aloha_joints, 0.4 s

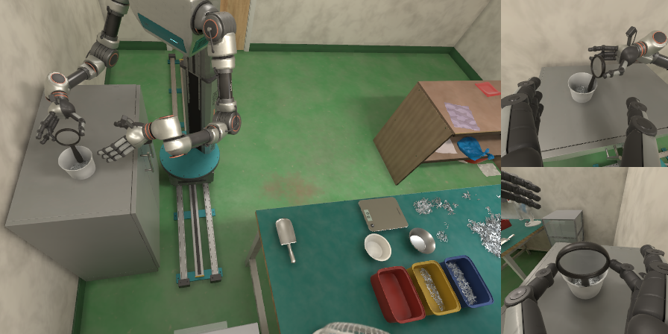R joints 22 8 -18 79 -107 48 -154, 662 2 1053, 51 81 -27, 85 -53 3, 79, tips 0 -51 145, 23 87 140, 0 46 147, -23 89 140. L joints 16 26 2 101 -105 73 -137, 595 203 1131, 51 -75 -43, -82 -57 0, 126, tips 0 76 145, 23 -73 147, 0 -74 147, -23 -74 147. Torso joints 856. Base. Camera 914 903 2013, -52 -23 -82, -58 81 14
[0.283, 0.446, 0.037, 1.771, -1.825, 1.269, -2.392, 1.00, 0.000, 0.076, 0.145, 0.023, -0.073, 0.147, 0.000, -0.074, 0.147, -0.023, -0.074, 0.147, 0.391, 0.134, -0.310, 1.383, -1.861, 0.838, -2.688, 0.62, 0.000, -0.051, 0.145, 0.023, 0.087, 0.140, 0.000, 0.046, 0.147, -0.023, 0.089, 0.140, 0.856, 0.000, 0.000, 0.000]

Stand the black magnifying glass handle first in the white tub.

[0.283, 0.446, 0.037, 1.771, -1.825, 1.269, -2.392, 1.00, 0.000, 0.076, 0.145, 0.023, -0.073, 0.147, 0.000, -0.074, 0.147, -0.023, -0.074, 0.146, 0.377, 0.131, -0.299, 1.375, -1.821, 0.832, -2.734, 0.50, 0.000, -0.045, 0.145, 0.023, 0.087, 0.140, 0.000, 0.037, 0.146, -0.023, 0.094, 0.136, 0.856, 0.000, 0.000, 0.000]
